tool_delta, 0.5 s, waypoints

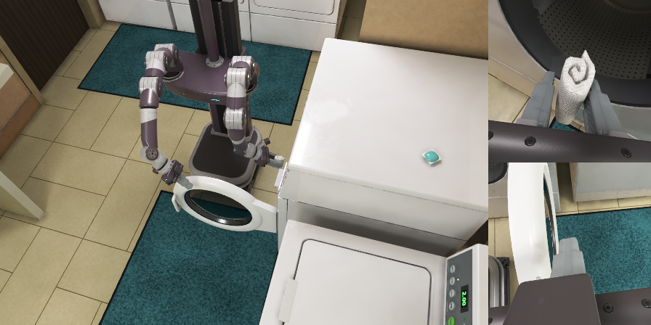R -340 1471 882, 61 75 -26, -25 -13 -96, 0. L 53 1688 1134, 79 62 0, 5 -7 -100, 36. Camera 2280, -6 83 56, 100 7 0

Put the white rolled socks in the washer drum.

R466493539 L459496532500500500491
